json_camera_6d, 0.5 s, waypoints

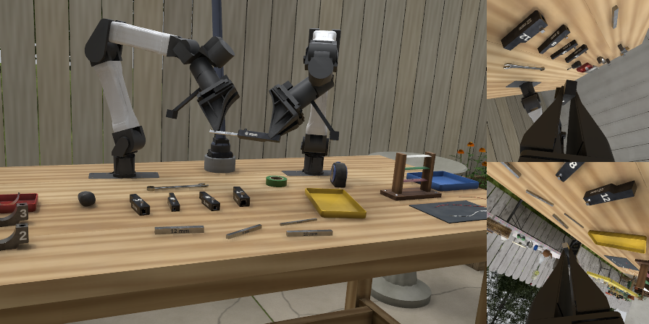R -70 -87 1203, 45 79 -42, 25 34 91, 5. L 73 -63 1147, -81 59 -2, -23 -36 -90, 12. Camera 360, 5 -98 -21
{"right": {"position": [-0.070, -0.087, 1.203], "rotation": [-0.860, 0.508, 0.042, 0.247, 0.343, 0.906], "gripper": 0.005}, "left": {"position": [0.073, -0.063, 1.147], "rotation": [0.538, 0.727, -0.426, -0.235, -0.356, -0.905], "gripper": 0.012}}

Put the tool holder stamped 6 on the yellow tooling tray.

{"right": {"position": [-0.046, -0.082, 1.195], "rotation": [-0.861, 0.508, 0.043, 0.248, 0.345, 0.905], "gripper": 0.000}, "left": {"position": [0.074, -0.063, 1.147], "rotation": [0.542, 0.721, -0.432, -0.240, -0.359, -0.902], "gripper": 0.002}}
